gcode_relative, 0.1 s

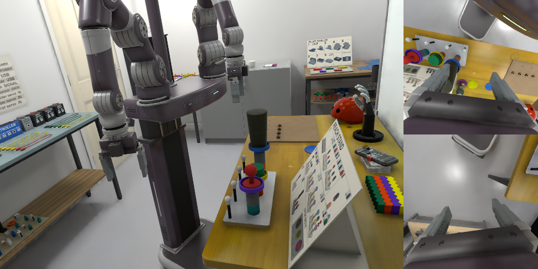R 173 -445 982, 0 -1 -100, 78 62 0, 94. L 262 64 1082, 2 -1 -100, -35 94 -1, 94. Base. Camera 831 -844 1364, -61 70 -37, 78 61 -13

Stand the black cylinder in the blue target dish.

T2 G91 G1 X-1.8 Y0.8 Z0.7
